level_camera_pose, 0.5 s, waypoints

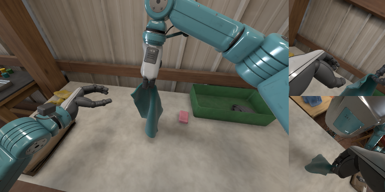R 24 237 338, 0 91 42, -30 41 -87, 0, tips 17 42 123, 22 57 125, 5 55 124. L -140 271 304, 86 29 43, 42 7 -90, 40, tips 15 -20 124, 21 -74 125, 4 -74 125. Base. Head -5 42. Camera 579, 0 67 74, 100 0 0
R506559334500591542470541413000t500500500i500500500m500500500 L465568326586529543542507410040t500500500i500500500m500500500 B500500500 E500500

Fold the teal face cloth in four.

R504559339504590543463541416000t500514495i499487495m500497498 L478565328578531554553513416039
